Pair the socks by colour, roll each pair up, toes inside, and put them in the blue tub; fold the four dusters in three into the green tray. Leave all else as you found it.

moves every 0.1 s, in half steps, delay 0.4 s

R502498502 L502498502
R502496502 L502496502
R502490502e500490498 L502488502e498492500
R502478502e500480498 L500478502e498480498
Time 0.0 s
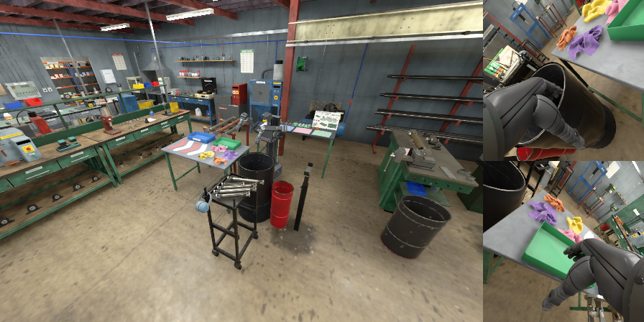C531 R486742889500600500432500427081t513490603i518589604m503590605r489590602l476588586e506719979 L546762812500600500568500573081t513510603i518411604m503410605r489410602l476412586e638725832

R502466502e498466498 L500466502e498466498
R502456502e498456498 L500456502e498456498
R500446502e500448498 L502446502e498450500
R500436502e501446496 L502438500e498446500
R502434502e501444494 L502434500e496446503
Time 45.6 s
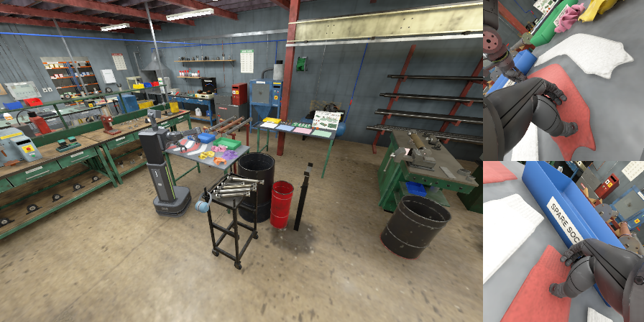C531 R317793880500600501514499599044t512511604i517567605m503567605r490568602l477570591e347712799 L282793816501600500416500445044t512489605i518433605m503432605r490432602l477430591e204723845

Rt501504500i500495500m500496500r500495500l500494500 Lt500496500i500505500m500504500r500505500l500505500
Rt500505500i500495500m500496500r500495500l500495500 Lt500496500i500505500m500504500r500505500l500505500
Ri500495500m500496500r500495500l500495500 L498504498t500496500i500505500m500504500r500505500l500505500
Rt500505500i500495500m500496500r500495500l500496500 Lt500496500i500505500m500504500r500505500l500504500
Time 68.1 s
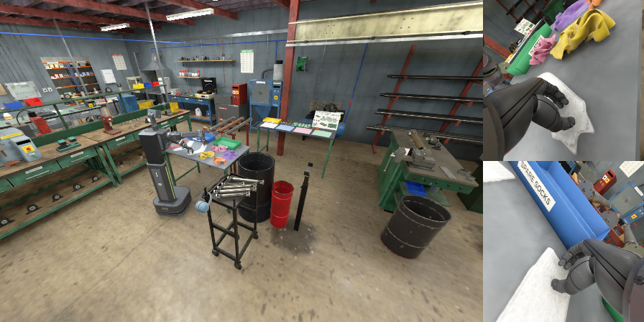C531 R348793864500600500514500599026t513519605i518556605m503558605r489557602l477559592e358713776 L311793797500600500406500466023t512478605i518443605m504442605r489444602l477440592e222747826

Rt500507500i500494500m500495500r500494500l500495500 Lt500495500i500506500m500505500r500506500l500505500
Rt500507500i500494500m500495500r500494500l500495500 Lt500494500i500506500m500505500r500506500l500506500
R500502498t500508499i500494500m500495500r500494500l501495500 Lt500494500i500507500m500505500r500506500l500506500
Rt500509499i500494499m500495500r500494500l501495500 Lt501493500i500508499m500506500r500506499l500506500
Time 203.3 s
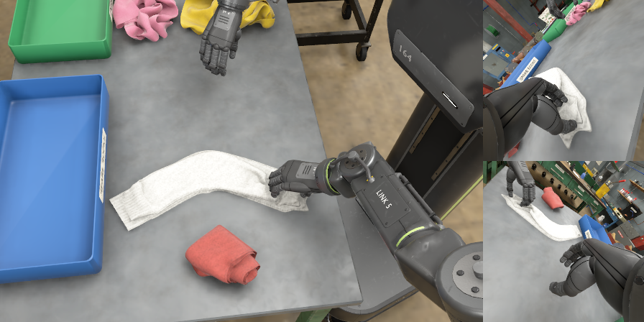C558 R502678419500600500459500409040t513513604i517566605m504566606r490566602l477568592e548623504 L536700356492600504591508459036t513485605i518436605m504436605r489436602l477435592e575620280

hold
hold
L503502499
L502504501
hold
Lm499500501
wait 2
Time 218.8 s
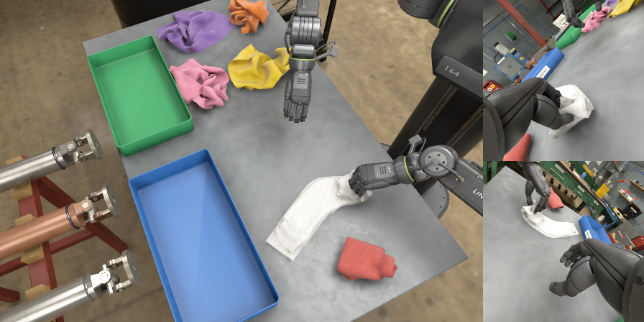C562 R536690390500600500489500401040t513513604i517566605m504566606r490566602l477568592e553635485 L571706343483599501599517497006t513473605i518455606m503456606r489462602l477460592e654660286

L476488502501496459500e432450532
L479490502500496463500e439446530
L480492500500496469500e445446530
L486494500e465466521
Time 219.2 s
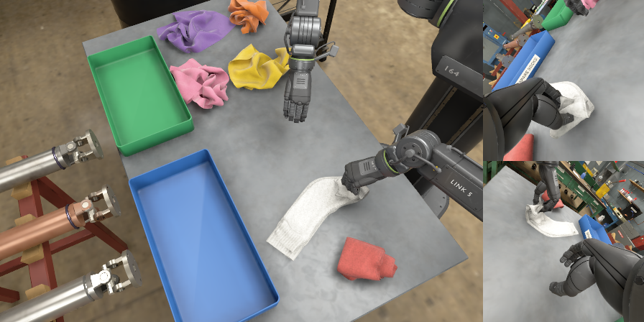C562 R536690390500600500489500401040t513513604i517566605m504566606r490566602l477568592e553635485 L567702343512599500599488500005t513473605i518455606m503456606r489462602l477460592e640649288

L494496500500498492500
hold
hold
hold
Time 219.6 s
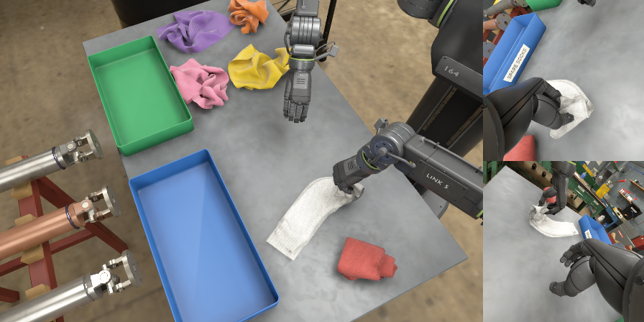C562 R536690390500600500489500401040t513513604i517566605m504566606r490566602l477568592e554635485 L564701343534594501594466502005t513473605i518455606m503456606r489462602l477460592e628639294

L490502499500498489500e482490516
L479504499501496476500e459474536
L466506497501494465500e441472557
L458506498502492458500e431488576
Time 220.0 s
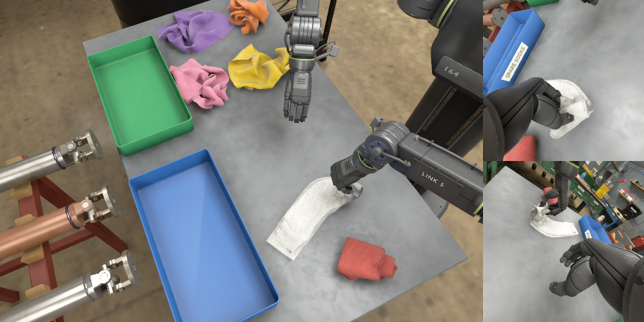C562 R536690390500600500489500401040t513513604i517566605m504566606r490566602l477568592e554635485 L563700343535594501594465502005t513473605i518455606m503456606r489462602l477460592e627639294

L452514498502492455500
L452524498502492455500e429520612
L459532499504494459500e430514628
L469532497503496469500e439506631
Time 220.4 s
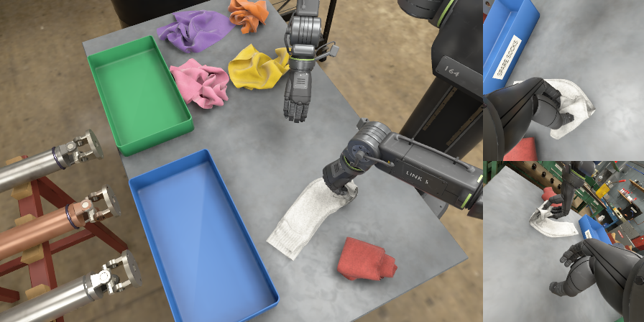C562 R536690390500600500489500401040t513513604i517566605m504566606r490566602l477568592e553635485 L559701343551586503586449505005t513473605i518455606m503456606r489462602l477460592e619635302

L479518499500498483500e458502599
L489504497499498496500e478498554
hold
hold
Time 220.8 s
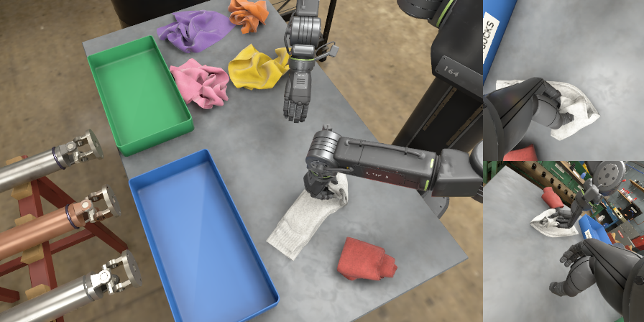C562 R536690390500600500489500401040t513513604i517566605m504566606r490566602l477568592e553635485 L552705342570571507571429506005t513473604i518455606m503456606r489462602l477460592e610638317

hold
Li499507497
Lt500491497i500502498m500500499r500495501l499496500
L501494501499500501500t500500499i500493500m500492500r499489501l498488501
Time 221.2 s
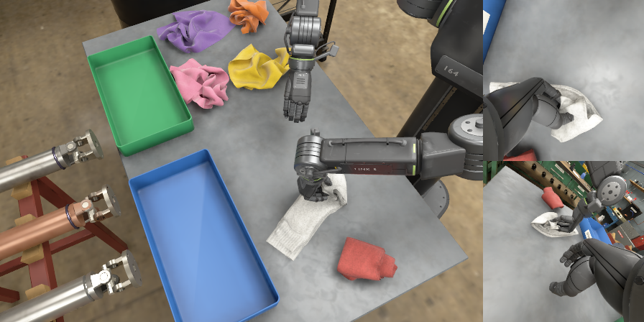C562 R536690390500600500489500401040t513513604i517566605m504566606r490566602l477568592e553635485 L550707342573568508567426507005t513473604i518455606m503456606r489462602l477460592e605637329

L500492500499500504500t499507500i500487500m500487500r500482501l500482500
L497492500499500507500t499508500i500488500m500488499r500487500l500487500
L496492499500500511500t499508501i500492500m500492500r501493499e505498480
L493490499499500518500t500503500i500497500m500497500r501495500l501496499e512496465
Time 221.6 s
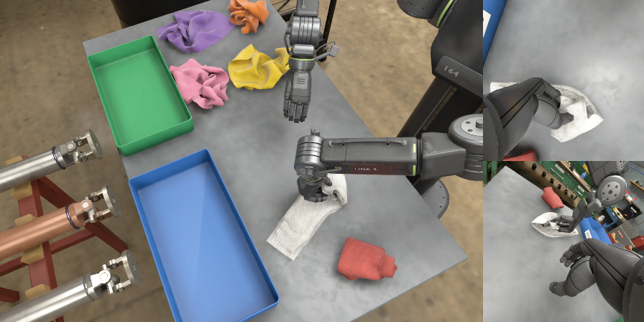C562 R536690390500600500489500401040t513513604i517566605m504566606r490566602l477568592e553635485 L550707342573568508567426507006t513472604i518454605m503454606r489459602l476458592e605637329

L491488497497500523500l501497499e518494456
L491486497497500528500i500501500r500497500e518490450
L491484497497498531500e525490446
L492480500497500534500e525496446
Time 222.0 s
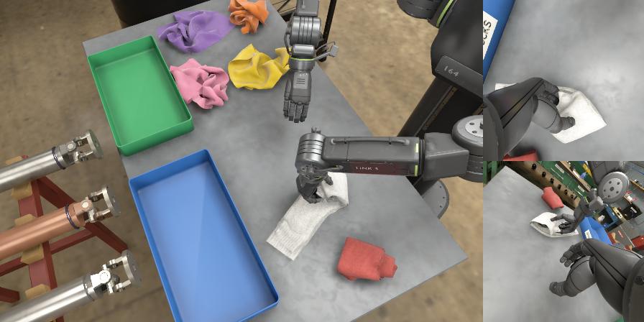C562 R536690390500600500489500401040t513513604i517566605m504566606r490566602l477568592e553635485 L549706342570571508571430508027t512480605i518441605m503441605r489445602l476442592e605636327

L493476499497500534500e531496446
L497476500496500535500e532498447
L504476501496500535500e536502446
L510474501497500537500e541508445
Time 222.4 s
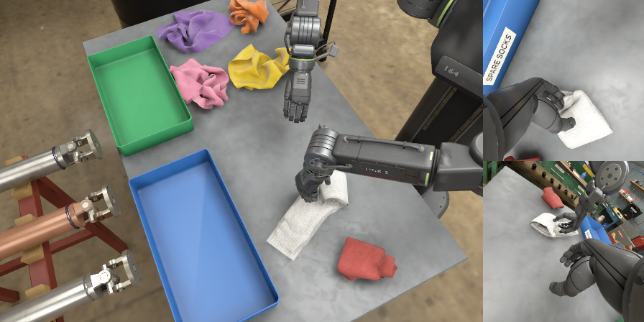C562 R536690390500600500489500401040t513513604i517566605m504566606r490566602l477568592e553635485 L546704342557582506581442509027t513480604i518441605m503441605r490441602l477440592e608634318

L514474503499500535500e539512449
L511480500497500525500e528510466
L508490500499500513500
hold
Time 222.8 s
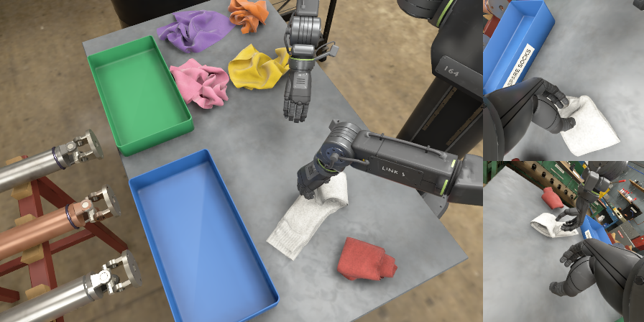C562 R536690390500600500489500401040t513513604i517566605m504566606r490566602l477568592e554635485 L545701342539592504592461510027t513480604i518442605m503441605r490441602l477440592e614633309

hold
hold
L510496501500500508500t500503500i500497500m500497500r500497500l500496500
L518494501500502517500t500508500i500492500m500492500r500492500l500492500
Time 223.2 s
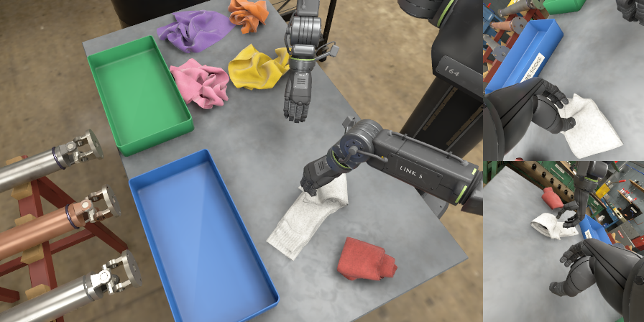C562 R536690390500600500489500401040t513513604i517566605m504566606r490566602l477568592e553635485 L546698342525597502596475511027t513480604i518442605m503441605r490441602l477440592e619635302

L525492500499504527500
L530492501499506530500
L535494501497508534500
L540496503497508537500
